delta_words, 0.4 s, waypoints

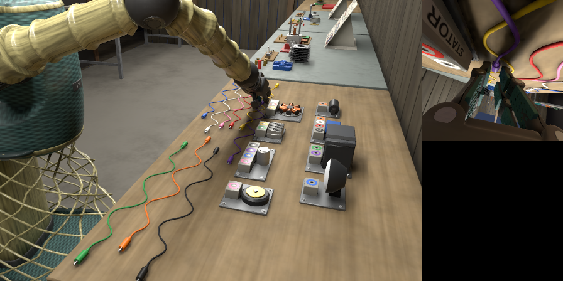R 202 468 1343, 38 57 73, -88 0 47, 18. Base. Camera 501, 0 44 90, 100 0 0

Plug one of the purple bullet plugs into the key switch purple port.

R right 1 down 2 near 4 B500500500
